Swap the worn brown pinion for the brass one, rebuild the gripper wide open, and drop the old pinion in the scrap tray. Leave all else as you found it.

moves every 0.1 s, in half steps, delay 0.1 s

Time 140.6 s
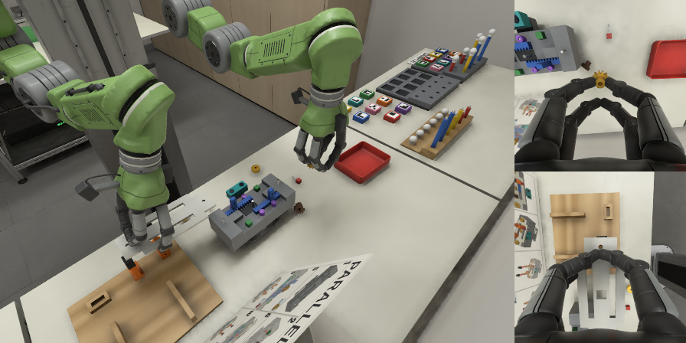C544 R438611323475594478434500575000t518494644i518504645m482546647r482456646e392568379 L521607364501600499584500554009t518512646i518487646m482496647r482507647e474567422

L406494457
L408504456
L419506460
L430506466
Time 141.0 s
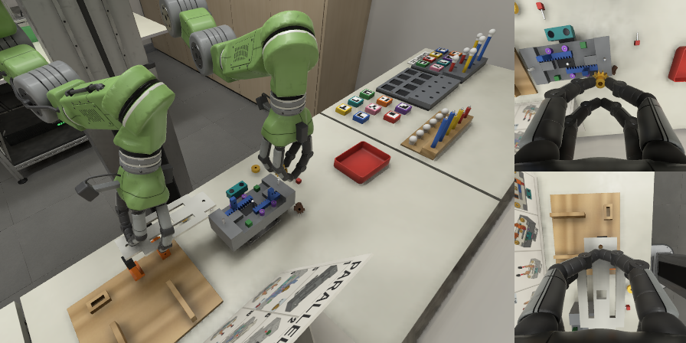C544 R438611323475594478434500575000t518494644i518504645m482546647r482456646e392568379 L502608355500600500584500554009t518512646i518487646m482496647r482507647e467568419

L446502475
L463502485
L480502493
hold
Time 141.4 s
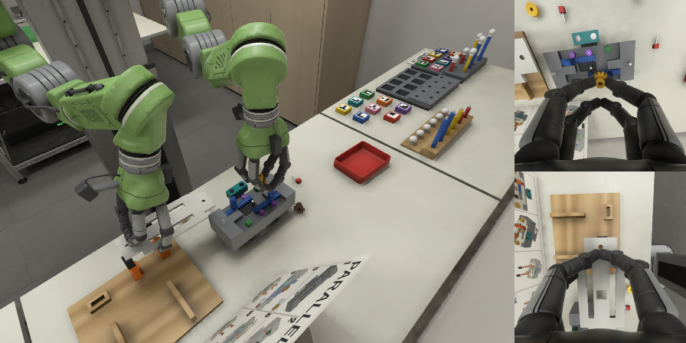C544 R438611323475594478434500575000t518494644i518504645m482546647r482456646e392568379 L494608351500600500584500554009t518512646i518487646m482496647r482507647e463569418

hold
hold
hold
L488508498498502501500
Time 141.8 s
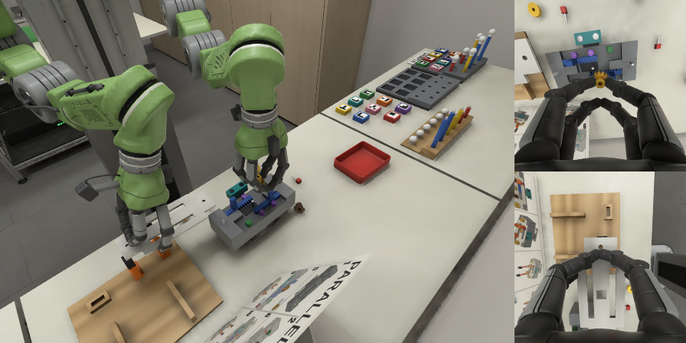C544 R438611323475594478434500575000t518494644i518504645m482546647r482456646e392568379 L494608351499600500584500554009t518512646i518487646m482496647r482507647e463569418

L478522494
L478538494498500501500
L485544495
L491538499
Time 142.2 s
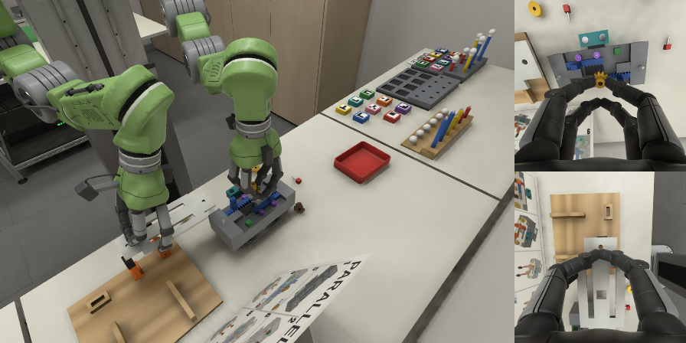C544 R438611323475594478434500575000t518494644i518504645m482546647r482456646e392568379 L491615349499600499585501553009t518512646i518487646m482496647r482507647e462574418

L496524500
L499510503
L499504503
hold
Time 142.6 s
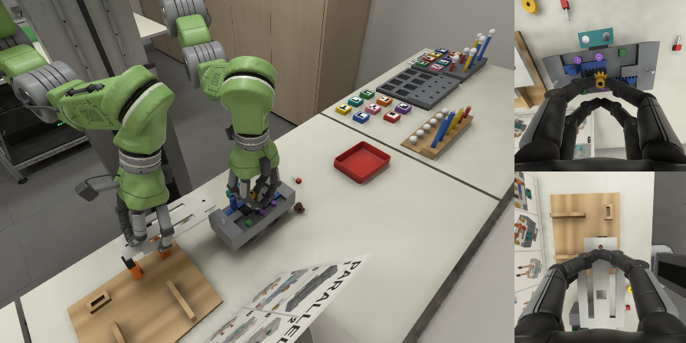C544 R438611323475594478434500575000t518494644i518504645m482546647r482456646e392568379 L490619349499600499585502553009t518512646i518487646m482496647r482507647e461576419

hold
L501500502
L501506502498502501500
L499510503
L499512503
